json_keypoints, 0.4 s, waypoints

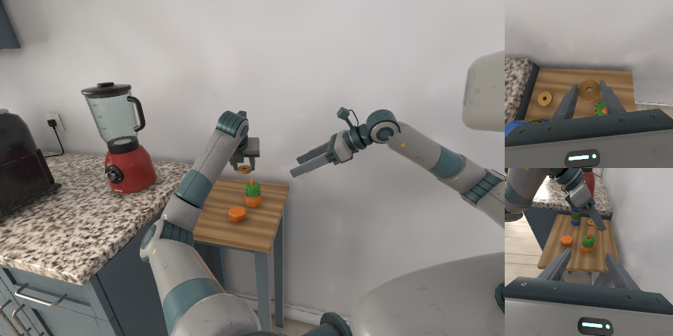R 655 -2 1032, 44 71 -55, 85 -52 0, 81. L 793 153 987, 61 -16 -77, -26 -97 -1, 51. Base. Camera -34 251 1388, 89 -14 -44, -18 -98 -5
{"right": {"points": [602.7, -87.4, 1097.2, 612.3, 24.7, 1031.6, 698.5, -28.0, 1032.0]}, "left": {"points": [719.2, 171.9, 1079.9, 783.7, 118.3, 987.1, 802.2, 186.8, 987.5]}, "base": [0.0, 0.0, 0.000]}

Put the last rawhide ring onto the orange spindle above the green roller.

{"right": {"points": [602.9, -87.2, 1097.0, 612.5, 24.8, 1031.3, 698.7, -27.9, 1031.7]}, "left": {"points": [704.7, 159.7, 1093.3, 768.8, 108.9, 1000.3, 786.1, 167.9, 1000.3]}, "base": [0.1, 0.0, 0.000]}
